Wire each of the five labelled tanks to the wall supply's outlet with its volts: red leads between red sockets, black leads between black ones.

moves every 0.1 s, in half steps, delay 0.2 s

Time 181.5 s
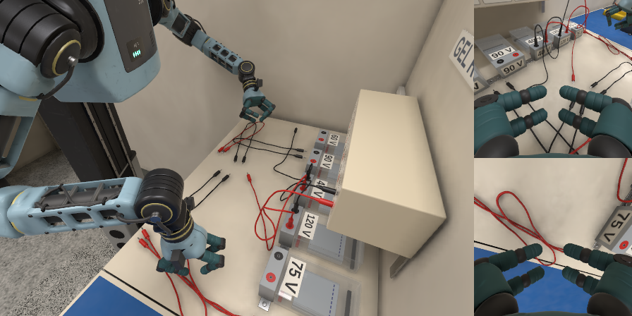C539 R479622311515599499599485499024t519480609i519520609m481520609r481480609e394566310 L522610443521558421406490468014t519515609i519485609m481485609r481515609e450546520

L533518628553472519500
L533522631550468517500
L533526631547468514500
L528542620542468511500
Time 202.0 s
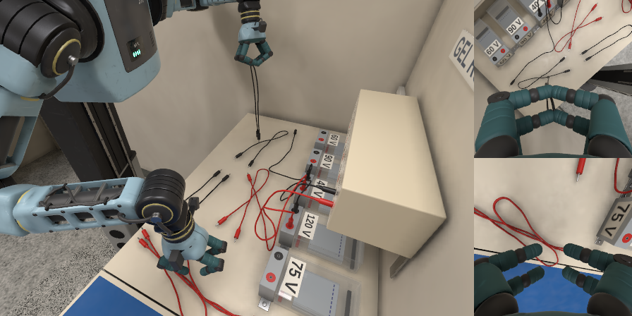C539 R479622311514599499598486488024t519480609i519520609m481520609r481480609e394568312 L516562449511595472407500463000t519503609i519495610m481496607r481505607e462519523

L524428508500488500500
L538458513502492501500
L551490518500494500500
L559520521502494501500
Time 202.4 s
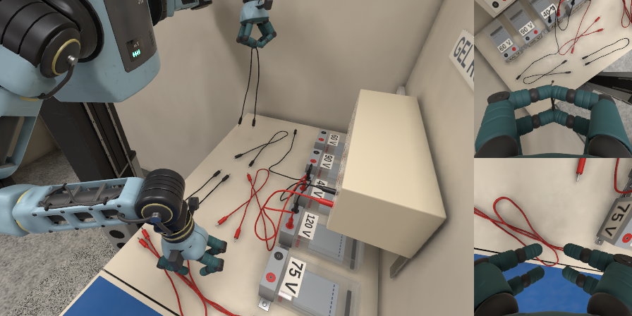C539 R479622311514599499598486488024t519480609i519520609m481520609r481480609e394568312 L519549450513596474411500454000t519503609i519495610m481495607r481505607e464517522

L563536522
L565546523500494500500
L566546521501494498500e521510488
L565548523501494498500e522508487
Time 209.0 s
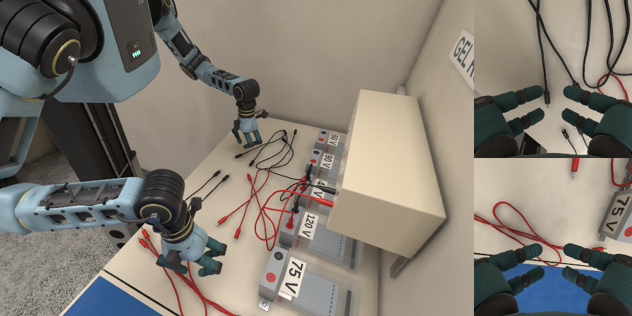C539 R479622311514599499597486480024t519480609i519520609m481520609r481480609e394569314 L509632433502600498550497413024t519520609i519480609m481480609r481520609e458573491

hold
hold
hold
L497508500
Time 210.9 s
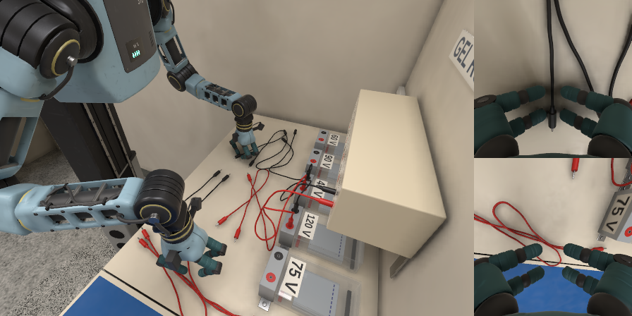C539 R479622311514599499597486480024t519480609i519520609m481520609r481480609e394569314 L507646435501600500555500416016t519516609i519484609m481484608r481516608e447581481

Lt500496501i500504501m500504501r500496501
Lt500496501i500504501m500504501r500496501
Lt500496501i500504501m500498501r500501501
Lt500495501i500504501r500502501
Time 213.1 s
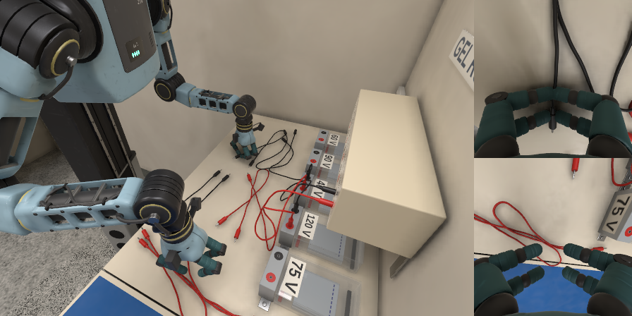C539 R478622311514599499597486480024t519480609i519520609m481520609r481480609e394569314 L507647435500600500555500416000t519505606i519495606m481490606r481510606e436585464

L443466443489512502500
L417468417483516503500
L398476395479520502500
L390476387475518497500
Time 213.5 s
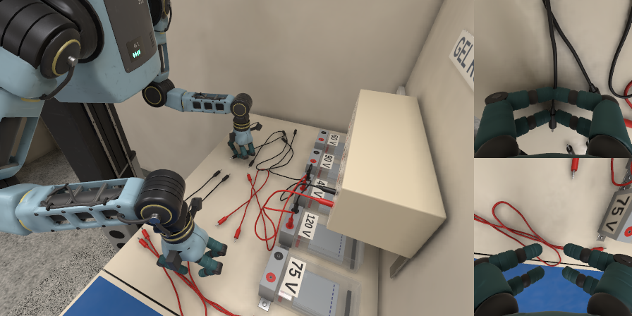C539 R479623311514599499597486480024t519480609i519520609m481520609r481480609e394569314 L503644431499600497552497415000t519505606i519495606m481490607r481510606e429584452

L411452405471514486500e408472500
L447420437466506472500e409468520
L499400477466496458500e424472533
L548400513469488448500
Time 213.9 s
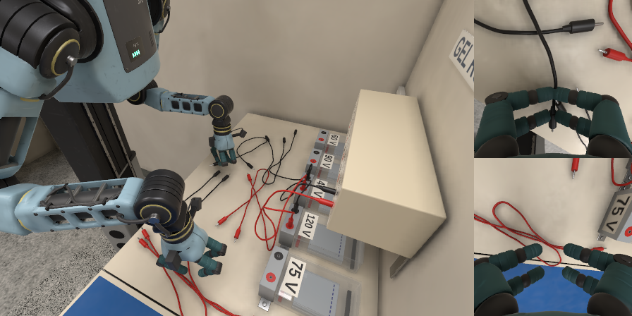C539 R479623311514599499597486480024t519480609i519520609m481520609r481480609e394569314 L486639412501599483543485411000t519505606i519495606m481490607r481510606e414580448

L583414539472482440500
L604426551477478436500
L610438556481476434500
L611446559485474432500
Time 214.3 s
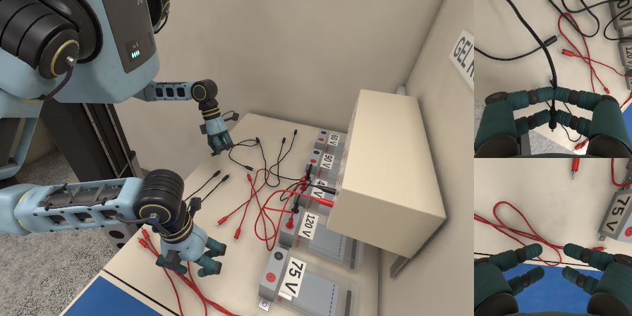C539 R478622311514599499597486480024t519480609i519520609m481520609r481480609e394569314 L490622410529590467538458418000t519505606i519495606m481490607r481510606e403576454

L611452559490476428500
L610454556497480426500
L611456549507486423500
L609456540517494423500m500522478
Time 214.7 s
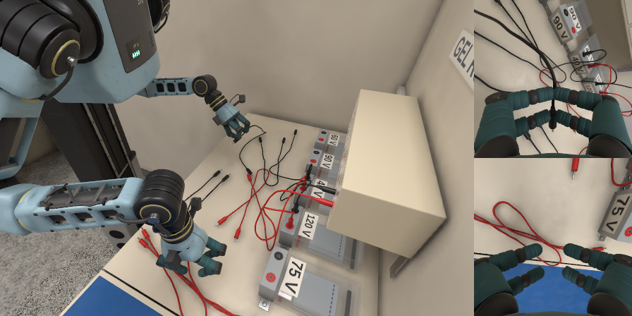C539 R478622311514599499597486480024t519480609i519520609m481520609r481480609e394569314 L507613418560572465530439427000t519505606i519495606m481490607r481510606e401575458

L609458530530500422500
L608462525538504424500
L611468517546504430500
L616474511550506435500
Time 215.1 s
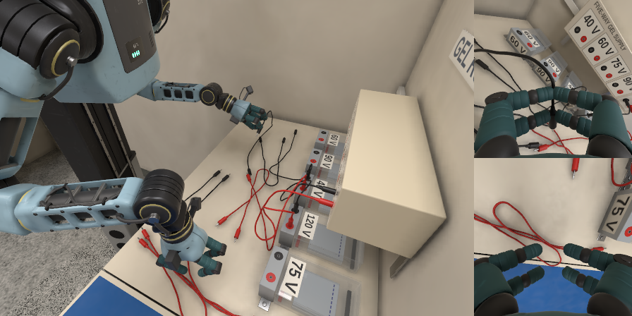C539 R478622311514599499597486480024t519480609i519520609m481520609r481480609e394569314 L529604426589537473503436423000t519505606i519495606m481490607r481510606e406578461

L626486498554506443500
L633498484556506451500
L635516468553504465500
L629536453548504478500
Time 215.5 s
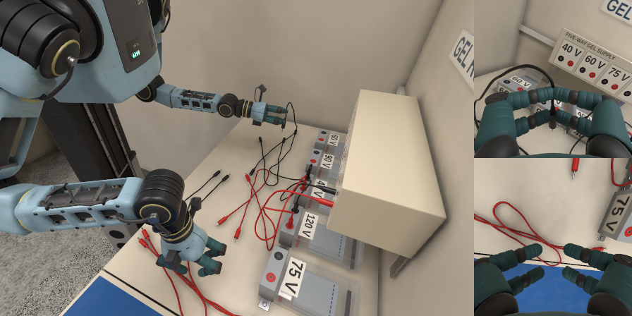C539 R478622311514599499597486480024t519480609i519520609m481520609r481480609e394569314 L548599428597507476480464409000t519505606i519495606m481490607r481510607e422583461

L605552448535504489500
L573562454524504495500
L540552470513502499500
hold
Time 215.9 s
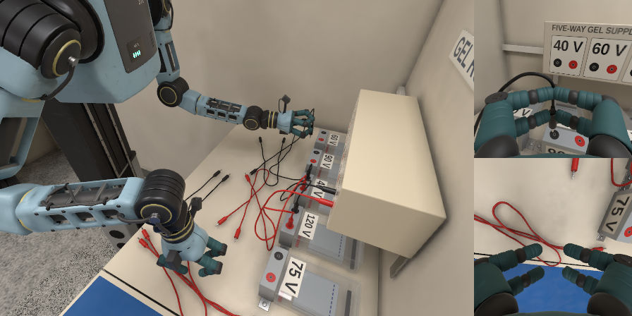C539 R479622311514599499597486480024t519480609i519520609m481520609r481480609e394569314 L570604421596498473473495404000t519505606i519495606m481490607r481510607e445584453

L504510498
hold
hold
hold
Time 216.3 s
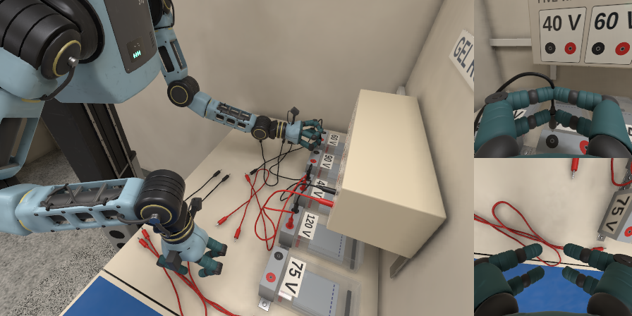C539 R479623311514599499597486480024t519480609i519520609m481520609r481480609e394569314 L575610417596499472472500404000t519505606i519495606m481490607r481510607e453582449

hold
hold
hold
hold
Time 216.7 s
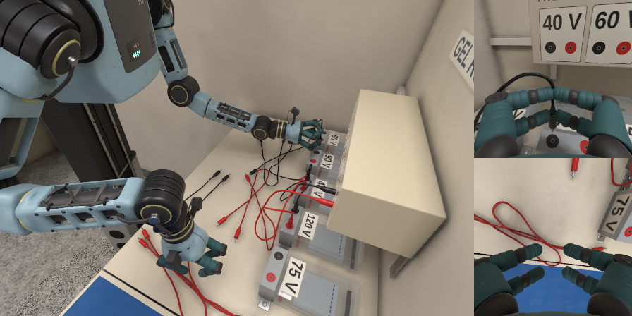C539 R479623311514599499597486480024t519480609i519520609m481520609r481480609e394569314 L575611417596499472472500404000t519505606i519495606m481490607r481510607e453582449

L500510503502500504500
L500520503502500507500
L500528503502500507500
L498528503501500506500e509496492
L496524502
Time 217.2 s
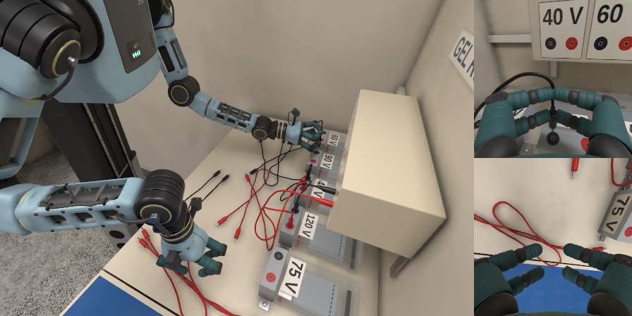C539 R479623311514599499597486480024t519480609i519520609m481520609r481480609e394569314 L576613417596502472472500404000t519505606i519495606m481490607r481510607e454582449

L497518500
hold
hold
hold
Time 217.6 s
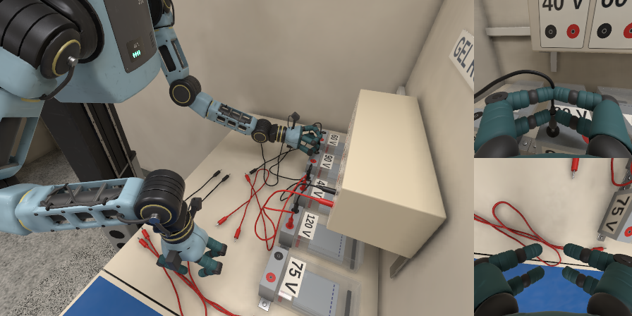C539 R479622311514599499597486480024t519480609i519520609m481520609r481480609e394569314 L575617417596503472472500404000t519505606i519495606m481490607r481510607e455581448

hold
L499512502
L499520502
L500528503
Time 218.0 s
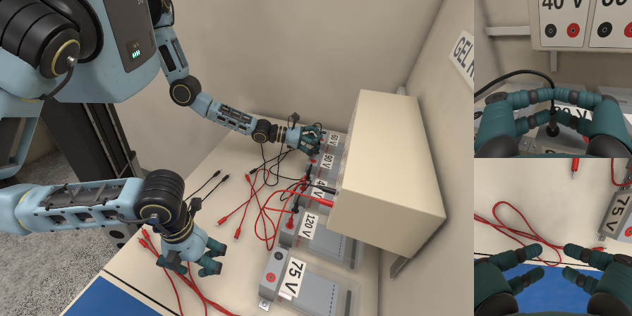C539 R479623311514599499597486480024t519480609i519520609m481520609r481480609e394569314 L576617417596504472472500404000t519505606i519495606m481490607r481510607e456581448

L500528503
hold
hold
hold
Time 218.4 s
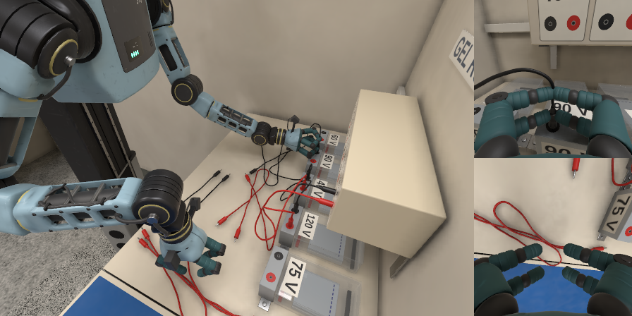C539 R478622311515599499597486480024t519480609i519520609m481520609r481480609e394569314 L575619417596503472472500404000t519505606i519495606m481490607r481510607e458580447

hold
L500510503t500489490i500517483m500520481r500481481
L498502503t500499497i500506494m500510492r500490492
Lt500511502i500491501m500496500r500504500
Lt500515503i500485503m500490502r500510502
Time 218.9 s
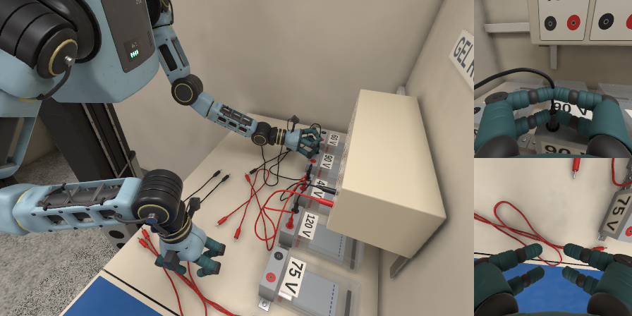C539 R478622311515599499597486480024t519480609i519520609m481520609r481480609e394569314 L575619417596504472472500404000t519505606i519495606m481490607r481510607e458580447

Lt500515503i500483503m500489502r500511502
L500498503i500489503m500490502r500510503
Lt500503501i500495501m500496501r500504501
Lt500499500i500499500m500499500
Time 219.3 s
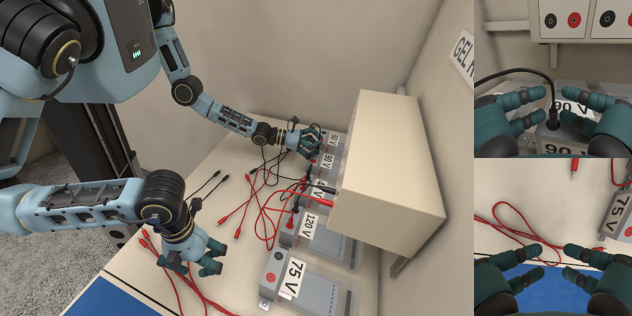C539 R479623311514599499597486480024t519480609i519520609m481520609r481480609e394569314 L575620417596504472472500404017t519518608i519484608m481483608r481517608e457581447

L496498502m500501500r500499500
Li500501500
Lm500501500
hold
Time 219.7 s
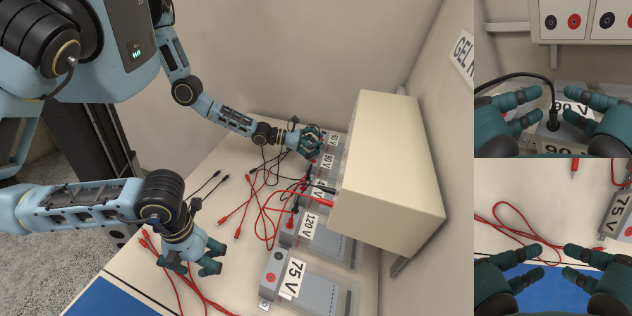C539 R479622311514599499597486480024t519480609i519520609m481520609r481480609e394569314 L575620417596504472472500404024t519520609i519479609m481479609r481521609e457581447

hold
R495498531 L476496509
R491498563500502503500 L450492518
R487498605500504507500 L414480529500498503500
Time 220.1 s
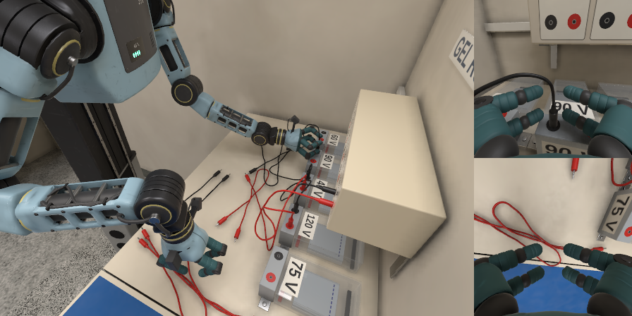C539 R479622311514599499597486480024t519480609i519520609m481520609r481480609e394569314 L575620417596504472472500404023t519520609i519480609m481480609r481520609e457581447

R484498630500508510500 L390464536502496507500
R486500648502508511500 L375452542505488521500
R488502652503510512500 L368450547507482535500
R494508654503510512500 L369466553510476547500
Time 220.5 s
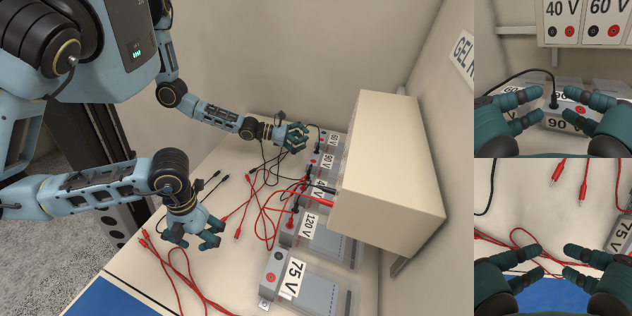C539 R477623329510599498597490477024t519480609i519520609m481520609r481480609e395571318 L561616422596507474474500403023t519520609i519480609m481480609r481520609e442584451

R507518646503510512500 L373486558511476555500e374468502
R539536606503506510500 L376506560511476560500e397466501
R576552556502504507500 L379518560510478564500
R604562500502502504500 L381526561509482566500
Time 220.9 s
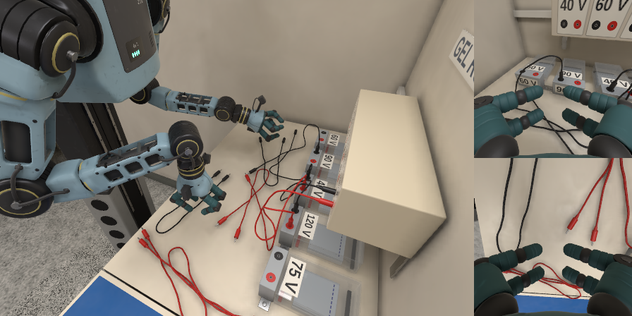C539 R475624351504600499596496472024t519480609i519520609m481520609r481480609e401578329 L542611429594531485485500401023t519520609i519480609m481480609r481520609e416581453

R615560465 L383530558509488569500
R606552451 L381534557506494569500e465480524
R586542454 L381536557505498571500e474486528
R554526470 L379538557504502570500e481488533
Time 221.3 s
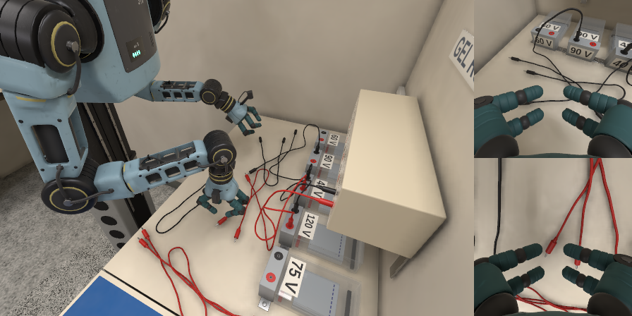C539 R492635355500600499595500470024t519480609i519520609m481520609r481480609e417584335 L518617441573568498495502400023t519520609i519480609m481480609r481520609e403576455

L376538558505506568500e482488534
L373540558504510562500e480484537
R500500497 L374538556505512558500e474480538
L385534552502510548500e472476534
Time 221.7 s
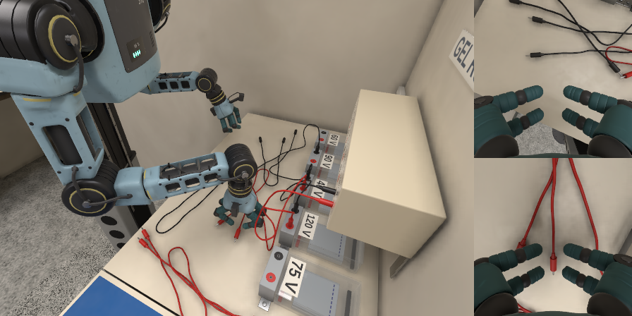C539 R502639351500600500595500470024t519480609i519520609m481520609r481480609e427584334 L500623449546589499494501400023t519520609i519480609m481480609r481520609e399573460

L405528542503508537500
L438520527501504523500
L469510515
hold
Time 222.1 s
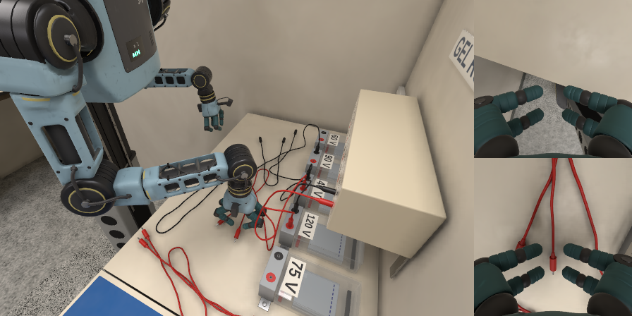C539 R502639351500600500595500470024t519480609i519520609m481520609r481480609e427584334 L478629458517599498487500401023t519520609i519480609m481480609r481520609e393569466

hold
hold
hold
hold
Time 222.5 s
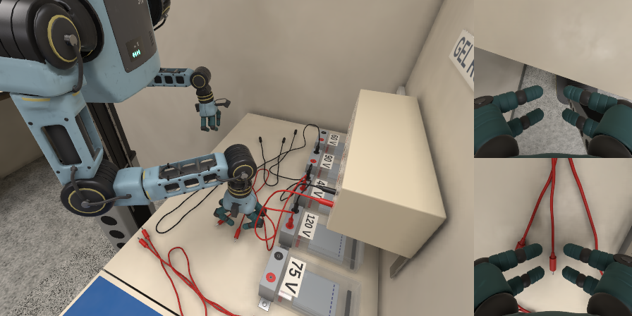C539 R502639351500600500595499470024t519480609i519520609m481520609r481480609e427584334 L476630459514599498487500401023t519520609i519480609m481480609r481520609e392568467

L498500499
L497502498
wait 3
R499510502
R500520503502500501500
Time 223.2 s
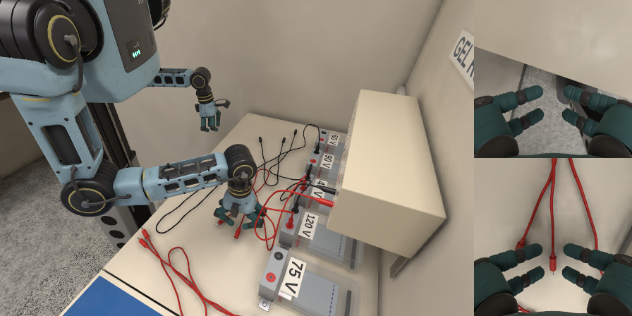C539 R502639351500600500595499470024t519480609i519520609m481520609r481480609e427584334 L475630459514599498487500401023t519520609i519480609m481480609r481520609e392568467

R500530503
R502532501
R500530500
R500524500
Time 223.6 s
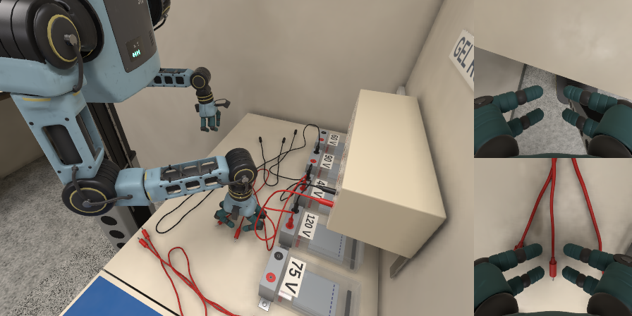C539 R502643351500600500595500470024t519480609i519520609m481520609r481480609e427584335 L475630459514599498487500401023t519520609i519480609m481480609r481520609e392568467

R500514500
hold
hold
hold
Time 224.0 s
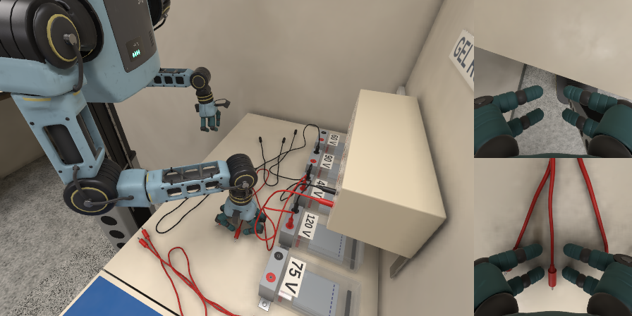C539 R502646351500600500595500470024t519480609i519520609m481520609r481481609e428584335 L475630459514599498487500401023t519520609i519480609m481480609r481520609e392568467

R498508499t500505501i500495501m500496501r500504501
R498510499t500505500
Rm500496500r500505500
Rt500505500i500495500m500496500r500504500
Ri500496501m500496501r500504501
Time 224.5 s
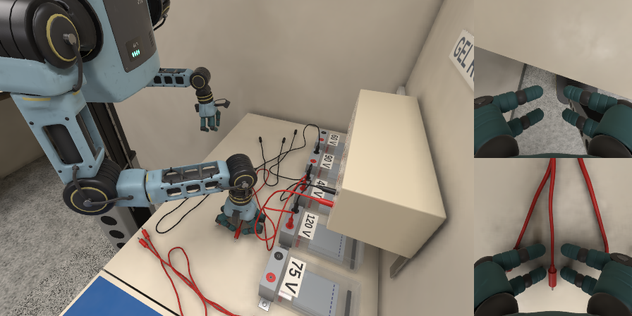C539 R502646351500600500595500470016t519484609i519516609m481517608r481484608e428584335 L475630459514599498487500401023t519520609i519480609m481480609r481520609e392568467

Rt500504501i500496501m500496501r500504501
Rt500504501i500496501m500496501r500504501
Rt500504501i500496501m500502501r500498501
Rt500504501i500496501m500502501r500498501
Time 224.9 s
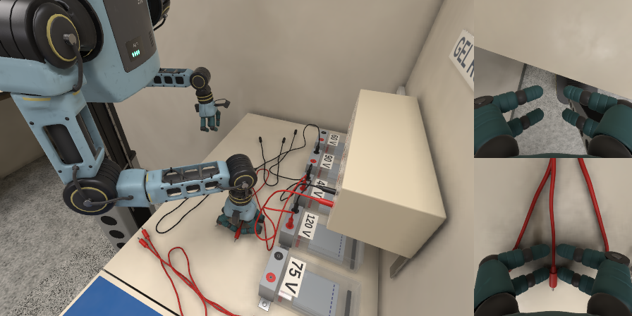C539 R502646351500600500595500470007t519489608i519512608m481513608r481488608e428584335 L475630459514599498487500401023t519520609i519480609m481480609r481520609e392568467

Rt500504501i500496501
Rt500504501i500496501
Rt500503501i500498501
Rt500506495i500490493m500490494r500510494
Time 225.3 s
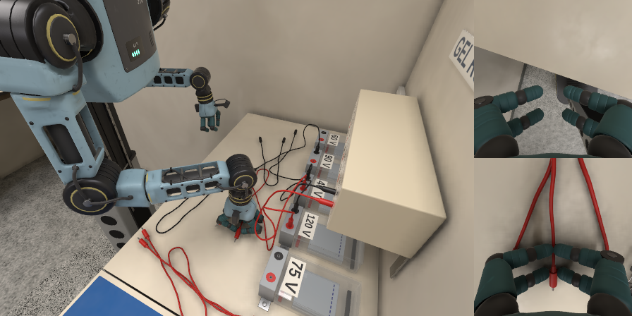C539 R502646351500600500595500470000t519493609i519508609m481514608r481487608e428584335 L475630459514599498487500401023t519520609i519480609m481480609r481520609e392568467

Rt500512489i500482483m500481484r500519484
Rt500516483i500477473m500476475r500524475
Rt500515485i500478475m500478477r500522477
Ri500479477m500479479r500521478
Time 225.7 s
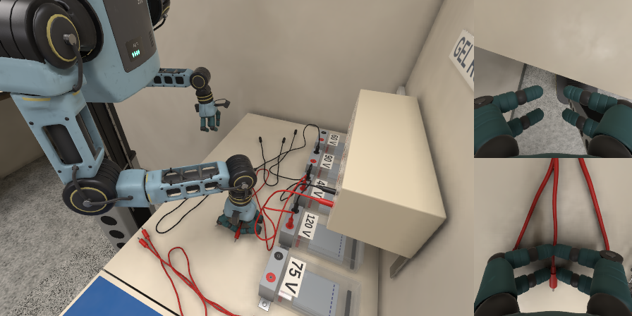C539 R502647351500600501595500470000t519496607i519507607m481511606r481490607e428584335 L475630459514599498487500401023t519520609i519480609m481480609r481520609e392568467

R497500500t500513487i500479478m500479480r500521479
R484482508
R464460518
R431446534
